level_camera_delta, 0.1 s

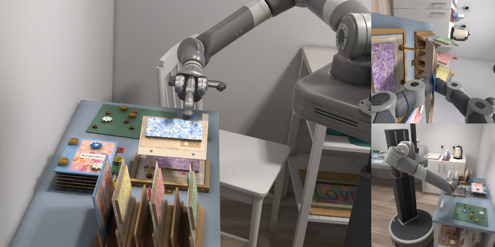R 60 714 1481, -5 30 -95, 0 -95 -30, 0, tips 0 -11 175, 30 95 176, 0 7 177, -30 95 177. Base. Camera 866, 3 45 89, 100 -7 0

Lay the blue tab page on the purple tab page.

R500506500499500500500t500525486i500500500m500461474r500500500 B500500500
